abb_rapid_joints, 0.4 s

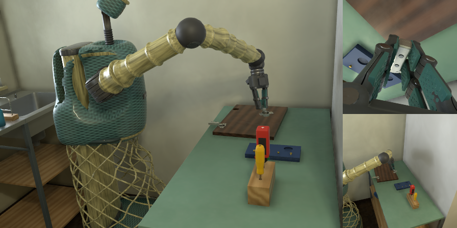R joints 120 18 54 94 105 79 133, 791 -58 143, 10 -30 -95, 93 36 -2, 17. Torso joints 566. Base. Camera 719 -1739 702, -21 92 -32, 98 18 -9
MoveAbsJ [119.6,18.4,54.3,93.8,105.1,78.6,133.1], vmax, fine, tool0;
g_MoveTo 16.5;
Set_torso [566.3];
Set_base [0.0,0.0,0.0];

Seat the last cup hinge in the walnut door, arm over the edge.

MoveAbsJ [120.7,13.8,58.5,101.4,101.4,74.0,126.8], vmax, fine, tool0;
g_MoveTo 0.0;
Set_base [0.1,0.0,0.0];
